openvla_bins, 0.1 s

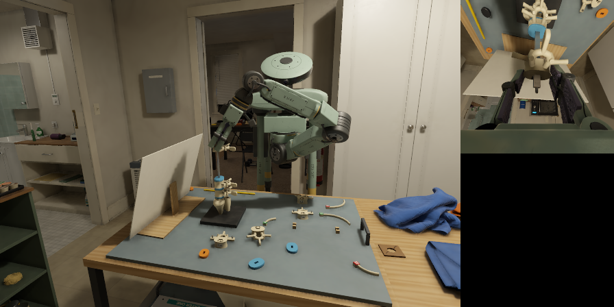R -47 -38 949, -50 82 27, -11 25 -96, 47. Base. Camera 1355, -4 -97 -24

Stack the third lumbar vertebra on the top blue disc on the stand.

129 142 132 128 128 128 83 128 128 128
